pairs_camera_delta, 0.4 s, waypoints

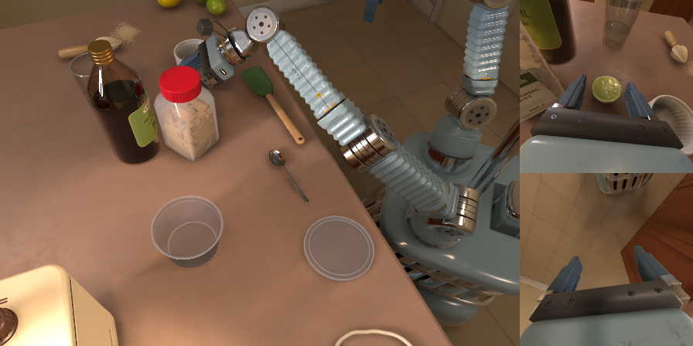R 320 -467 1094, 0 59 81, -40 74 -54, 94. L -175 -198 859, -84 44 32, -19 -79 58, 70. Camera 1534, 0 -59 -81

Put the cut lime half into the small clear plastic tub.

R: position x=+0 y=+0 z=+0 | L: position x=-11 y=+8 z=+7 rotation rx=-0.1 ry=-0.4 rz=+0.2 grip=-6
